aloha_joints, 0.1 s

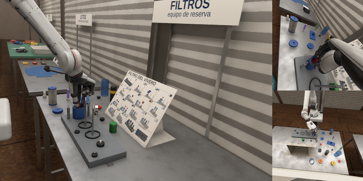R joints 12 7 136 56 44 -129, 492 53 112, 3 5 -100, 65 76 6, 17, tips 22 49 175, 34 87 177, 9 88 177, -14 58 85, -31 57 76. Torso joints 588. Base. Camera 196 -915 507, 53 79 -29, 84 -53 9
[0.211, 0.115, 2.366, 0.984, 0.776, -2.250, 0.13, 0.022, 0.049, 0.175, 0.034, 0.087, 0.177, 0.009, 0.088, 0.177, -0.014, 0.058, 0.085, -0.031, 0.057, 0.076, 0.588, 0.000, 0.000, 0.000]

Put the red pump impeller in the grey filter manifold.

[0.211, 0.118, 2.367, 0.986, 0.774, -2.254, 0.26, 0.021, 0.036, 0.176, 0.033, 0.095, 0.178, 0.009, 0.091, 0.178, -0.014, 0.058, 0.090, -0.030, 0.055, 0.082, 0.587, 0.000, 0.000, 0.000]
